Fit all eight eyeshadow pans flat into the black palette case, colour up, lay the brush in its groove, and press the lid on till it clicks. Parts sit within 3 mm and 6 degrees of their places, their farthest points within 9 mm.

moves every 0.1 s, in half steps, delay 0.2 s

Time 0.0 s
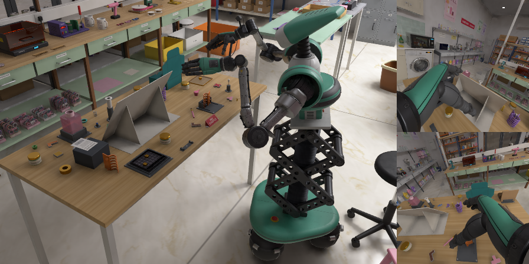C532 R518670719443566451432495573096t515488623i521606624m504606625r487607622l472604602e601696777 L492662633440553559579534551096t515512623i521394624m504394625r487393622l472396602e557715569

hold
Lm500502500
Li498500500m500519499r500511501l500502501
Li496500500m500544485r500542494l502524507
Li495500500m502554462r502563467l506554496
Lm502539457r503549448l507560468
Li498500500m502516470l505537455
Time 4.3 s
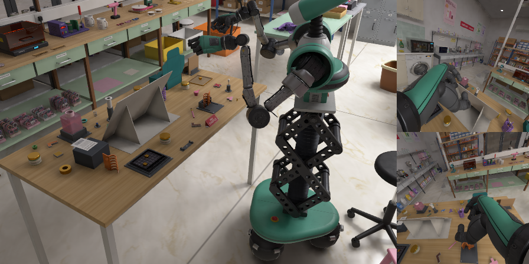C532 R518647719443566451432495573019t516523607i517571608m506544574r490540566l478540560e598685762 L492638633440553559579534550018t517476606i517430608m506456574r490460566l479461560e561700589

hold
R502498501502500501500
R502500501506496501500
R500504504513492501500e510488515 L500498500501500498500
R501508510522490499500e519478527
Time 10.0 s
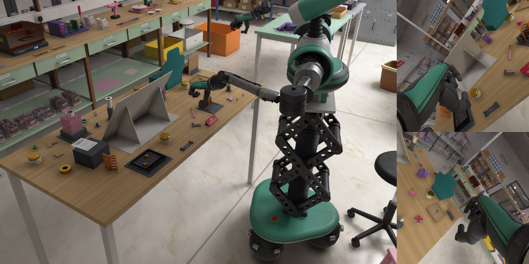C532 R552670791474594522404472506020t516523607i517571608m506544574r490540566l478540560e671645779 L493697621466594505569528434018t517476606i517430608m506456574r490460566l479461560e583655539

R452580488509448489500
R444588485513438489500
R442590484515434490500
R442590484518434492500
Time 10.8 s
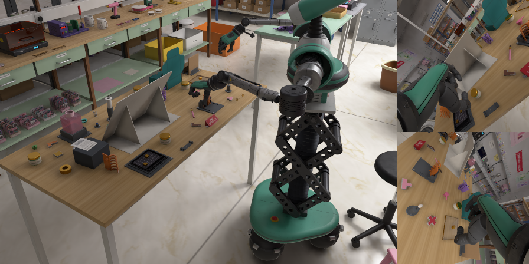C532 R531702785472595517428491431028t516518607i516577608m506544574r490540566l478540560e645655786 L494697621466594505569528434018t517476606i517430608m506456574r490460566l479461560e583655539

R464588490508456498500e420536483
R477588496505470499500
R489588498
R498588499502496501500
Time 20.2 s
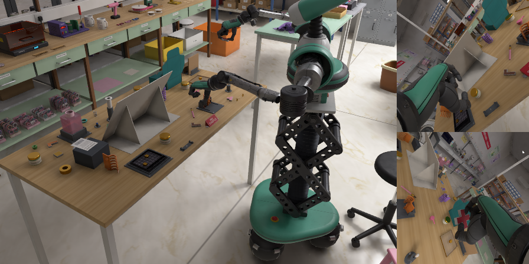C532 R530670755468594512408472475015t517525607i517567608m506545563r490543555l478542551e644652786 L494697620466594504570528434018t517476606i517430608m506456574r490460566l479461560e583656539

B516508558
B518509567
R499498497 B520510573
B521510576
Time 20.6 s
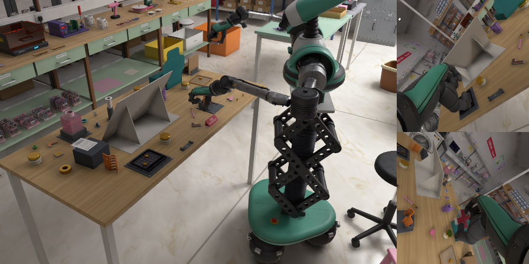C532 R512670740467594507412472463015t517525607i517567608m506545563r490543555l478542551e622652785 L494697601466594500577528444018t517476606i517430608m506456574r490460566l479461560e593656532

B521510575
B520510573
Rt499505497m500500499 B518509567
B516508559
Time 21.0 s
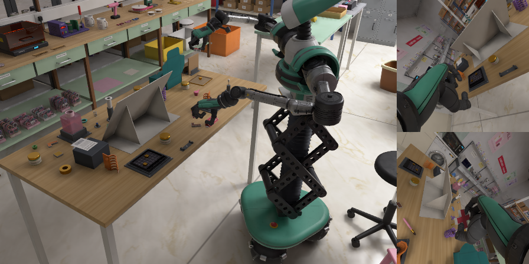C532 R488670709466594500422472444015t517525607i517567608m506545563r490543555l478542551e584652777 L500697569466594493588528462018t517476606i517430608m506456574r490460566l479461560e613656524

B513506548
B510505535
Rt499504497i501494498 B506503521
Rt499501498i501497499 B503500510
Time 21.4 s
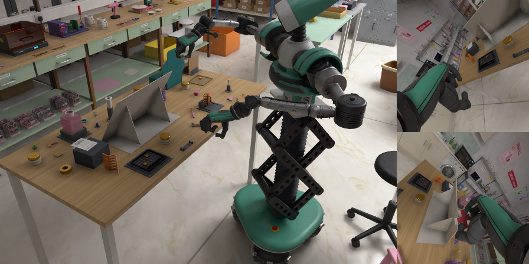C532 R473670680467594494433472431015t517525607i517567608m506545562r490543555l478542551e556652765 L510698545468594487593528478018t517476606i517430608m506456574r490460566l479461560e629656521

Rm500500501r500500501l501500501 B505497512
Rt499500499m500500502r500499502 B512494525
B521490541
Rt500501499m500500502 B529487554
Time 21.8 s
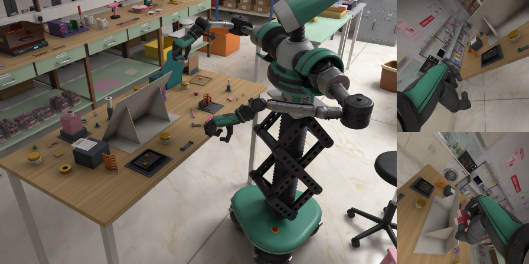C532 R471669672467594493436472428016t516525606i518567608m506545562r490543556l478542551e549652761 L514697539469594485594529483018t517476606i517430608m506456574r490460566l479461560e633656521

B534485564
R492504498501500498500 B537484570
B537484571
R504496500 B535485568
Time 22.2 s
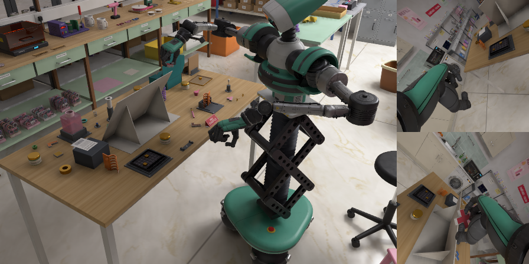C532 R456670652468594487448472420016t516525606i518567608m506545565r490542557l479542552e520652751 L519697527471594481596528497018t517476606i517430608m506456574r490460566l479461560e640656526

B531486562
B526488552
B520491539
B512495523
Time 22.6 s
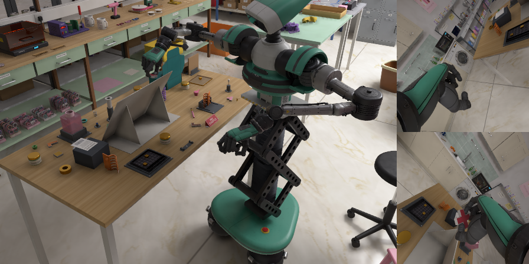C532 R441670622472594482465472411016t516525606i518567608m506545565r490542557l479542552e485652731 L528698512476594475595528516018t517476606i517430608m506456574r490460566l479461560e647656535

hold
hold
hold
hold
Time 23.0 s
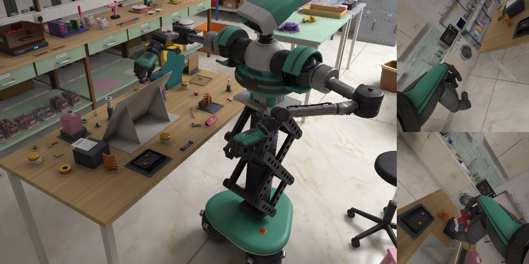C532 R437670608473594480472472408016t516525606i518567608m506545565r490542557l479542552e473652722 L532698506478594474593528524018t517476606i517430608m506456574r490460566l479461560e650656539

hold
hold
hold
hold
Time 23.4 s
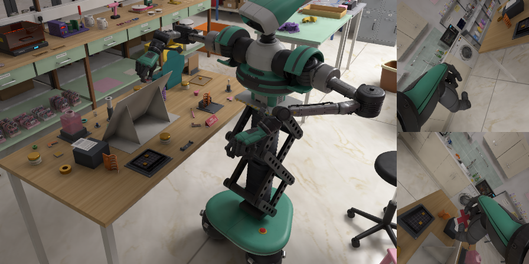C532 R438670609473594480472472408016t516525606i518567608m506545565r490542557l479542552e473652722 L533697506478594474593529523018t517476606i517430608m506456574r490460566l479461560e650656539

hold
hold
R500506496502504501500
R500516488504510500500
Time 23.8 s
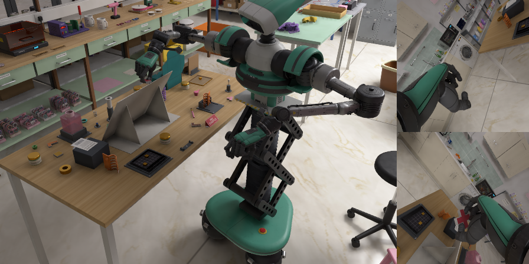C532 R438670609473594480472472408016t516525606i518567608m506545565r490542557l479542552e473652722 L533697506478594474593528523018t517476606i517430608m506456574r490460566l479461560e650656539

R503538472507524500500
R505560456512540500500t501501499i500497499l500499501
R505576440517556499500
R505584429520566498500t501502499i500496499m500500499
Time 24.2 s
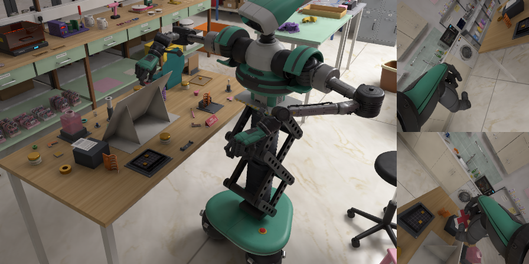C532 R438674607472595485464475410016t516525606i518567608m506545565r490542557l479542552e470653718 L533697506478594474593528523018t517476606i517430608m506456574r490460566l479461560e650656539

R505588421521570496500t501503499i501495499r500501499l500501499
R504588423520570493500t501504499i501494498m500500498e482532329
R503588428518568492500t500505498i501493497e503528337
R504586435516564493500r500500499l500500499e521530350
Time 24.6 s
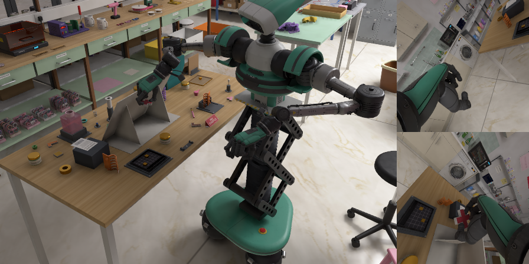C532 R439691594474596510427487433016t517525606i517567608m506545564r490542557l478541552e461661690 L533697506478594474593528523018t517476606i517430608m506456574r490460566l479461560e650656539

R504588449511550493500e529532385
R503590464508534495500i501493497e530534422
R500590484504518498500e523534458
R500588496500508500500e515534483
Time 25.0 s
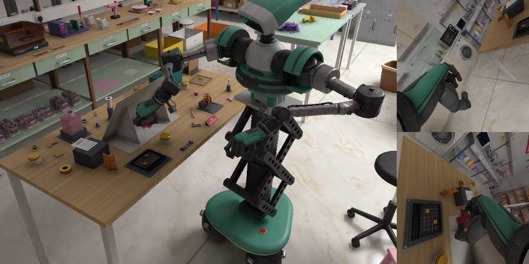C532 R440710581489595529405499470015t518525607i517567608m506545563r490543556l478542551e464667660 L533697506478594474593528523018t517476606i517430608m506456574r490460566l479461560e650656539

R502590501
R502588501
R500578500
R500568500
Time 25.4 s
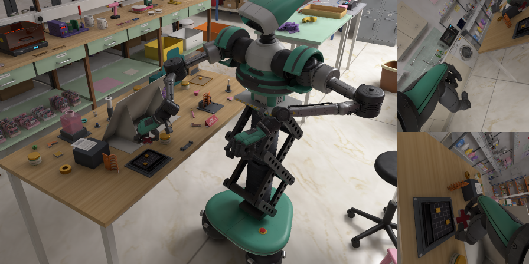C532 R440729579493595532402500479015t518525607i517567608m506545563r490543556l478542551e468675655 L533698506478594474593528523018t517476606i517430608m506456574r490460566l479461560e650656539

R502548501
R502530501
R500514500
R499508502
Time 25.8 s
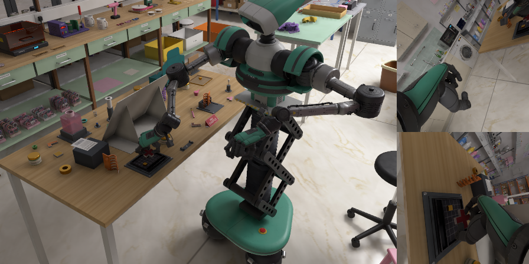C532 R441743579493595532402500478015t518526607i517567608m506545563r490543556l478542551e471681653 L533697506478594474593528523018t517476606i517430608m506456574r490460566l479461560e650656539

hold
hold
hold
hold
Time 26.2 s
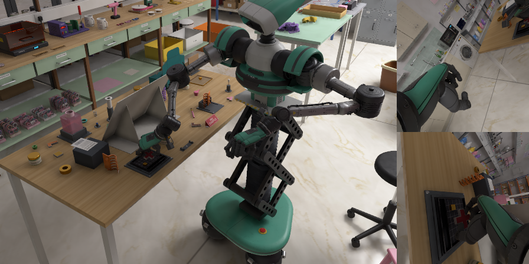C532 R440746579493595531402500478015t518526607i517567608m506545563r490543556l478542551e472682653 L533697506478594474593528523018t517476606i517430608m506456574r490460566l479461560e650656539

hold
R500500500497498498500
R502504501487496495500
R502510501477494491500
R502510501477492491500e487500541
R502510501485494494500t498505497
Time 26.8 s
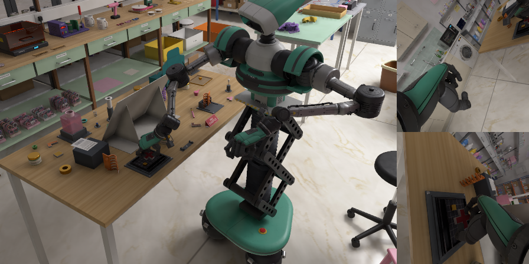C532 R441746578495597525403501476015t518526607i517567608m506545563r490543556l478542551e471682656 L533698506478594474593528523018t517476606i517430608m506456574r490460566l479461560e650656539

R503508499490498497500
R503512499492500498500
R503510499495498497500t500503498i501495499
R502512501t500500498i501497499
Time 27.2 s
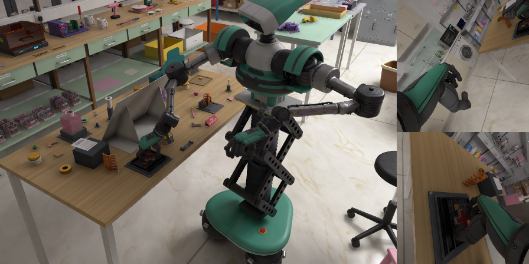C532 R441749578498599515404502473015t516526607i517567608m506545563r490543556l478542551e469682662 L533697506478594474593528523018t517476606i517430608m506456574r490460566l479461560e650655539

R499512502500500500500m500500501r500500501l501500501
R500512500
R500510500i500497499
R500506500
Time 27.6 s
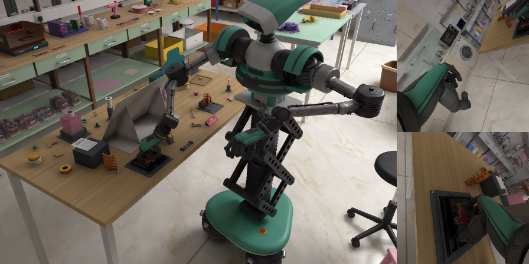C532 R441752578499599513404503472016t517525606i518567608m506545564r490543557l478542551e469684663 L533697506478594474593528523018t517476606i517430608m506456574r490460566l479461560e650655539

Rm500500501r500500501
Rt500502500i501496499
Rt500503499i501495498m500500499r500500499
R500500500t500504499i501494498l500500499
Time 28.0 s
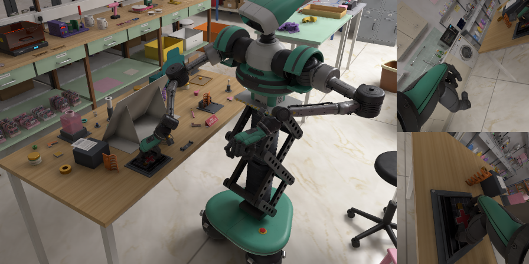C532 R441752578499599513404503472016t516525605i517567608m506545564r490543558l478542552e470684662 L533697506478594474593528523018t517476606i517430608m506456574r490460566l479461560e650655539

hold
hold
Rr500501499
hold
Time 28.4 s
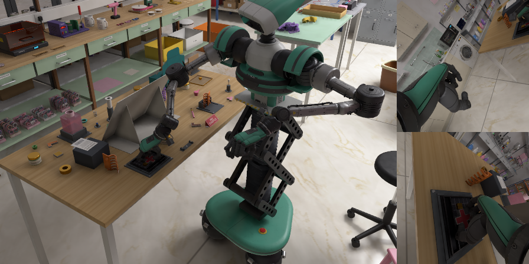C532 R441752578499599513404503472015t516525606i518567608m506545563r490543556l478542551e470684662 L533697506478594474593528523018t517476606i517430608m506456574r490460566l479461560e650655539

hold
Rt501503499i501495498
Rt500501499i500498499
Rt500499500i500501500
hold
Rt500498500i500502500
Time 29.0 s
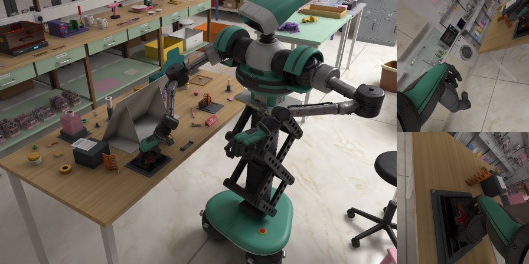C532 R441752578499599513404503472015t516526607i518567608m506545563r490543556l478542551e470684662 L533697506478594474593528523018t517476606i517430608m506456574r490460566l479461560e650655539

Rt500497500i500502500
Rt500496501i500503500
Rt500496500
Rt500497500
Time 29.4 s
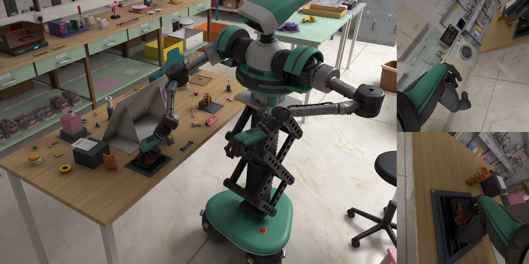C532 R441752578499599513404503472018t516524606i517569608m506545563r490543556l478542551e470684662 L533697506478594474593528523018t517476606i517430608m506456574r490460566l479461560e650655539

hold
R500498500
R500492500
R500482500
R500474500t500501500i499501500m500499504r500498504l500499503
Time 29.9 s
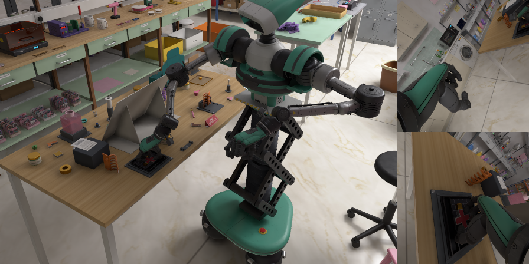C532 R441752578499599514404503472023t515520606i517571608m506545563r490543556l478542551e470684662 L533697506478594474593528523018t517476606i517430608m506456574r490460566l479461560e650655539

R500472500t500502500m500500506r500499503
R500480500t501502500m500500506r500498506l501498506
R499490502m500500506r500499504
R500496500m500499505r500500504l500500503
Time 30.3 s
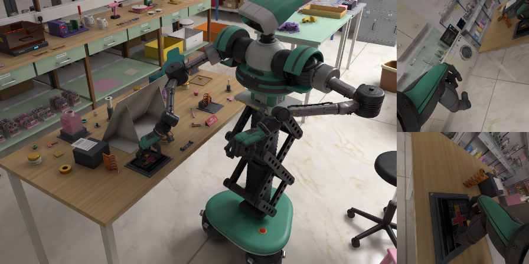C532 R441748578499599513404502472022t516521606i517572608m506544567r490542559l478541553e469683663 L533697506478594474593528523018t517476606i517430608m506456574r490460566l479461560e650655539

Rr500500502l500500502
Rr500500502
hold
Rt500501500i500498500r500499502l501500501
R502500501502500501500t501505500i501495500
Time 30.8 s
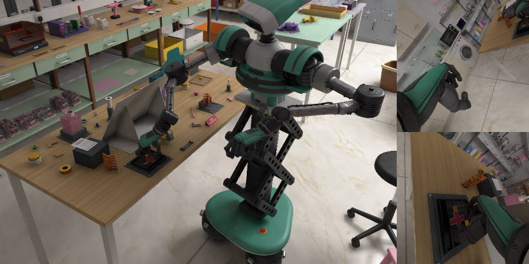C532 R441746578499599513404503472020t517522606i517572608m506543574r490541565l478539559e469682663 L533697506478594474593528523018t517476606i517430608m506456574r490460566l479461560e650655539

R501500503505500503500i501495500
R501500503507500504500i501495500
R499500502507500504500i500495500
R499500502507500504500t500501500i500495500
R501500503507500504500t500502500i501494500
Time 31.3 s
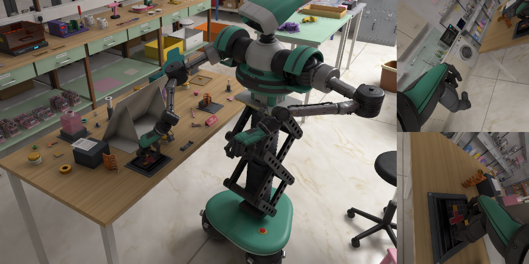C532 R441746578497599516404502473013t518527606i518567608m506543574r490540566l479539559e469682662 L533697506478594474593528523018t517476606i517430608m506456574r490460566l479461560e650655539

R502500501507500504500t500503500i501494500
R500500500507500504500t500504500i501494500
R499504502505500503500t500504500i500494500
R501510503t500504500i500494500
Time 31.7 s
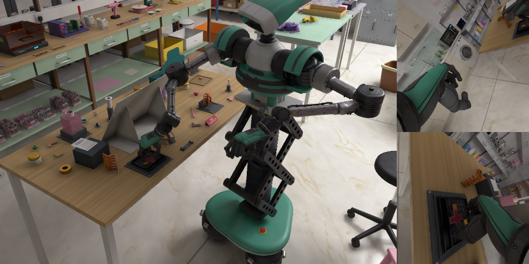C532 R441747579494598521404500473007t518529607i518560608m506543574r490540566l479539559e469682660 L533697506478594474593528523018t517476606i517430608m506456574r490460566l479461560e650655539

R502514501t500504500i501495499
R500514500t500504500
R500508500t500504499
Rt500504500i500499500
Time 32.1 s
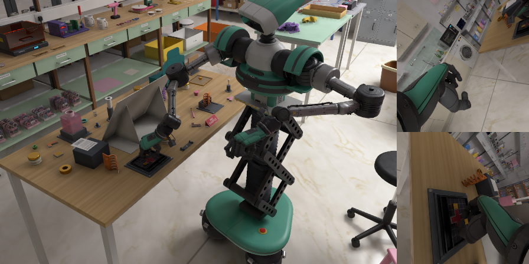C532 R441748579493597524404500473000t517534607i519553608m506543574r490540566l479539559e470683659 L533697506478594474593528523018t517476606i517430608m506456574r490460566l479461560e650655539

Rt500503500
Rt500504500
Rt500502500
R500502500t500502498i500497498r500500499
Rm500500498r500500498l500500498
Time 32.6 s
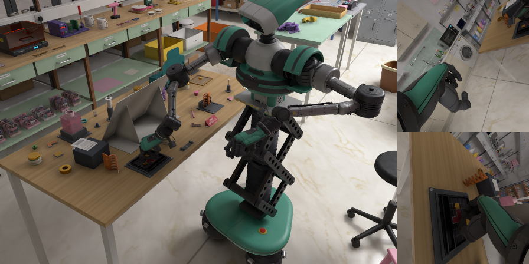C532 R441749579493597524404500473000t517540607i519552608m506543574r490540566l479539559e470683659 L533697506478594474593528523018t517476606i517430608m506456574r490460566l479461560e650655539

R500504500m500500497r500500497
R500504500m500500497r500500497l500500497
R502504501m500500497
R503504499r500501498l500501498
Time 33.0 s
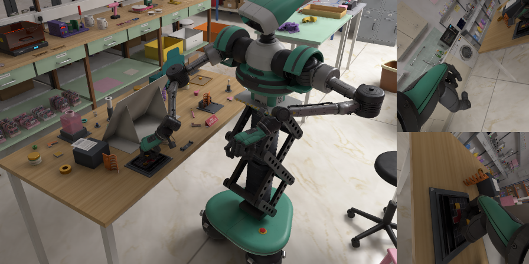C532 R441750579493597523404500473000t517539606i519551607m506543571r490540564l479539558e471683659 L533697506478594474593528523018t517476606i517430608m506456574r490460566l479461560e650655539

R503504499
R503504499m500501499
R503504499
R503506499m500500499
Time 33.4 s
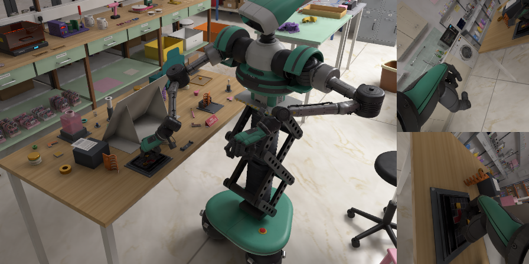C532 R441751579493597523404499473000t517539606i519550607m506544569r490541561l478540555e471684658 L533697506478594474593528523018t517476606i517430608m506456574r490460566l479461560e650655539

R503504499
hold
R503504499i500499500r499500499
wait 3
R503494502
R503484506
R502476513
R503474518
